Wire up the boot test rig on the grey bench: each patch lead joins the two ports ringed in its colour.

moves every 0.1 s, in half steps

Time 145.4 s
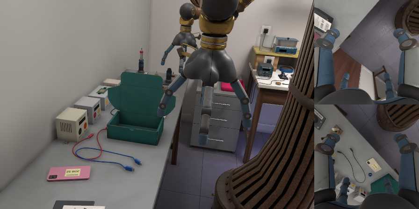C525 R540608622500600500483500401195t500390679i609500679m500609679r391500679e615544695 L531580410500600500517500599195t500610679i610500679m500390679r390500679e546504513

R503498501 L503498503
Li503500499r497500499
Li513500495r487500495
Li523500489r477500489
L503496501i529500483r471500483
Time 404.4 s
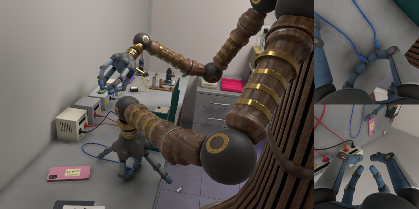C525 R450610529450558436439424478036t500472679i527500679m500527679r473500679e578610598 L484666459507599514543484589019t500520663i646500657m500481663r354500658e537579364

L501500502
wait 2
Lt500497500m501502500
Lt500495500m501504500
Lt500495500m501504500
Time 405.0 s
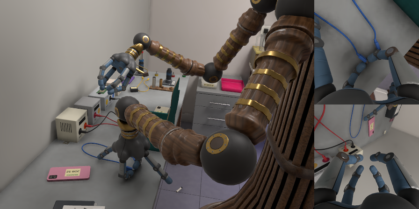C525 R450610529450558436439424478036t500472679i527500679m500527679r473500679e578610598 L484666459507599514542484589013t500516663i646500657m500483663r354500658e537579364

Lt500495500m500505500
Lt500495500m500505500
Lt500495500m500505500
Lt500495500m500505500
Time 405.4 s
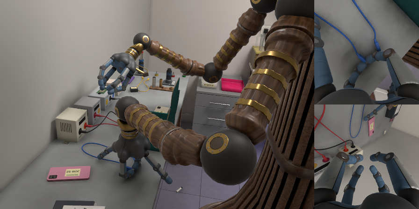C525 R450610529450558436439424478036t500472679i527500679m500527679r473500679e578610598 L484666459507599514542484589004t500511663i646500657m500487663r354500658e537579364

Lt500498498i499500501m500504497
Lt500494493i495500505m500511490r503500503
Lt500490490i492500506m500518484r507500506
Li492500506m500518484r509500508
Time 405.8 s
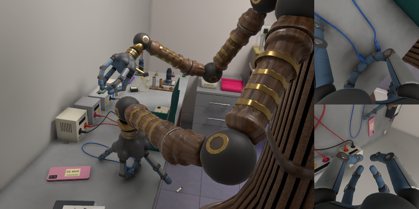C525 R450610529450558436439424478036t500472679i527500679m500527679r473500679e578610598 L484666459507599514542484589002t500510662i640500662m500488662r358500662e537579364

Lt500490493i492500506m500516487r508500507
Lt500494496i492500506m500511492r508500506
Lt500496497i492500505m500508494r508500506
Li492500505r506500504
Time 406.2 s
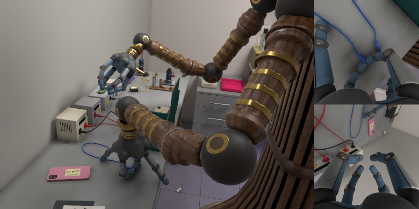C525 R450610529450558436439424478036t500472679i527500679m500527679r473500679e578610598 L484666459507599514542484589002t500510662i633500667m500488662r368500669e537579364

Lt500494496i492500505m500511492r505500503
L504498498t500493495i492500505m500512490r502500501
L504494498t500492494i492500505m500514489r503500502
L503486501t500491493i492500505m500516487r505500503
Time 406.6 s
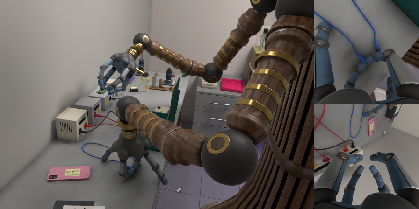C525 R450610529450558436439424478036t500472679i527500679m500527679r473500679e578610598 L484665459506599514543484589002t500510662i628500671m500488662r372500672e538579364

L503470501t500492494i492500505m500515488
L503456501t500494496i491500504m500511491r502500501
L503456501t500496497i492500504m500509493r502500501
L501466502i494500503
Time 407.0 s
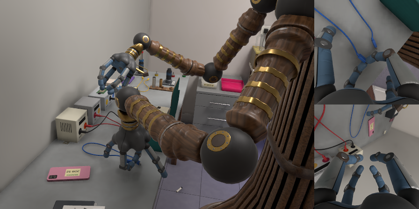C525 R450610529450558436439424478036t500472679i527500679m500527679r473500679e578610598 L484657459507599514542484589002t500510662i618500676m500488662r377500674e537577362

L502482499500502500500
L503494501i498500501r502500501
hold
hold
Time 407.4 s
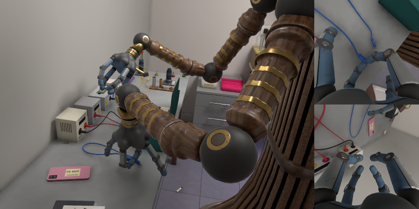C525 R450610529450558436439424478036t500472679i527500679m500527679r473500679e578610598 L484656459507599514543484589002t500510662i616500677m500488662r378500675e536576362

R509498496498498501500 L496482502496512502500e475480502
R516496491 L492462501492526506500e453460502
R522494486496496500500 L486444504488544512500e437442505
R527492482496494500500 L480432504486558512500t500495496m500511491r501500500e428428508
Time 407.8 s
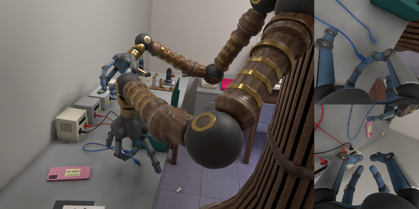C525 R453609527452557433439423479036t500472679i527500679m500527679r473500679e580611596 L481647459503600506565493576002t500510662i615500677m500488662r378500675e528568362

R529492481496492500500 L477432507488564512500t500493495m500513490e429424512
R530492479496492500500 L477442512491568510500t500492494m500515488r501500500e440428512
R530492479496492500500 L474452515495572509500t500491493m500516486r503500501e451436512
R528492480496494500500 L472458516497572508500t500490492m500518484r504500501e458442513
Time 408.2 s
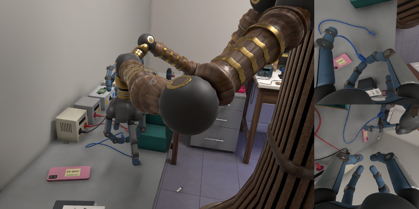C525 R459608522456554429441423478036t500472679i527500679m500527679r473500679e582613594 L475635461497600500595503532002t500510662i615500677m500488662r381500676e515552364

R526494478496494500500 L470462517499572507500t500489492m500519484r504500501e463444511
R524496479497494499500 L471464519501574508500r502500501e471446508
R518498482497494499500 L471466523504572509500e477452507
R515498483 L470468528505572511500e483462505
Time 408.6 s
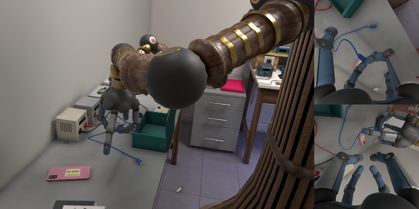C525 R463607517459553426441422477036t500472679i527500679m500527679r473500679e584614591 L468627466491600504597509476002t500510662i615500677m500488663r384500677e508540366

R512502482497496499500 L467472531508572514500e488468503
R508504482 L465476536511570517500e495476498
R503506481498498501500 L463478541515568520500e498484496
R501508482 L465482547518568523500e504498494
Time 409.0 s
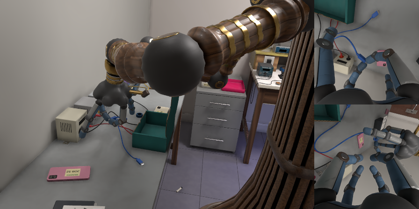C525 R464608513460552424441422477036t500472679i527500679m500527679r473500679e584615590 L459622475485597520569525432002t500510662i615500677m500488663r384500677e507534366

R498508484 L464486550524566522500e511512491
R496508484 L463490552531562522500e516526491
R495508487 L466496553534550520500e520538490
R495508489 L472502553539540516500e517544495
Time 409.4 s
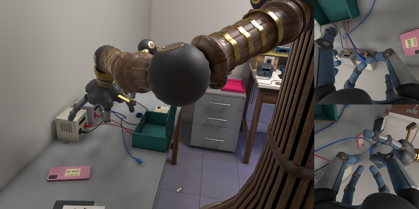C525 R463610509460552424441422477036t500472679i527500679m500527679r473500679e583615589 L452621487486587547529549418002t500510662i615500677m500488663r384500677e509538364

R496506491 L476504547538534514500e518554501
R499504492 L479504539533526512500
R500502496 L487502527523516508500m500520483
R502502499 L495502515512506504500
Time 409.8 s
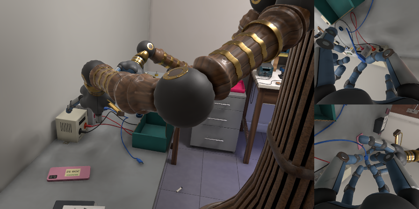C525 R462612507460552424441422477036t500472679i527500679m500527679r473500679e582615588 L447621495490574566511567427002t500510662i615500677m500488663r384500677e513548365

R503500501 L500500506505502502500
Lt500492494i499500500m500516487r501500500
Lt500496498m500510492r502500501
Lr501500500
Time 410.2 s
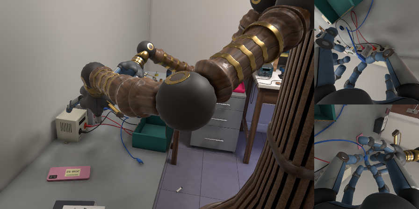C525 R462612507460552424441422477036t500472679i527500679m500527679r473500679e582615588 L447622496490573567511568428002t500510663i614500677m500488663r385500677e514550365

Lt500496497
Li501500500r499500500
hold
hold
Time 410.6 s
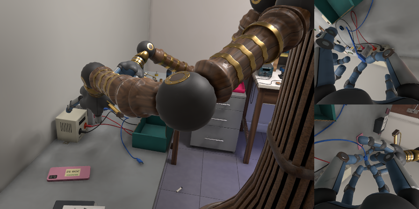C525 R462612507460552424441422477036t500472679i527500679m500527679r473500679e582615588 L447622496490573567511568428002t500510663i615500677m500489662r384500677e514550365

hold
hold
hold
R498506494501498502500
R492514486502496506500
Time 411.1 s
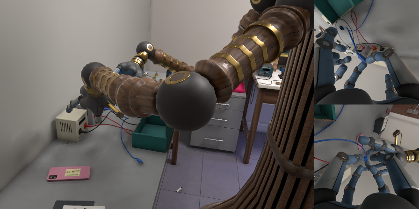C525 R461613506460552424442422476036t500472679i527500679m500527679r473500679e582615588 L447622496490573567511568428002t500510663i615500677m500489662r384500677e514550365

R484522476504494509500
R479528470504494509500
R481526469503496507500
R487520473
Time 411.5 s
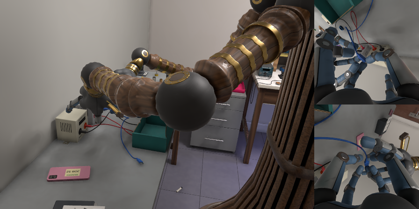C525 R456619500461552424448419472035t500472679i527500679m501527679r473500679e578614588 L447622496490573567511568427002t500510663i615500677m500489662r384500677e514550365

R492514480 Lm501511491
R495508489 Lt500494496m501513490
R500504494 Lt500492494m502514488
Lt500491493m503515487
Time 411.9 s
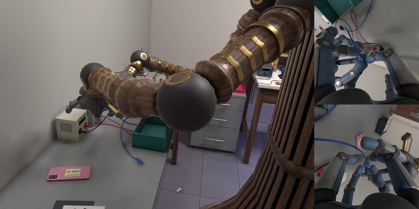C525 R455620497460551424449419472034t500472679i527501679m502526679r473500679e577614587 L447622495490573568511568428001t500511663i615501677m498489662r384500677e514551365

Rm497501501 Lt500489491m503517485
Ri501499500m497502501 Lt500488490m503519484
Rm496502501
R503500503
R506498508
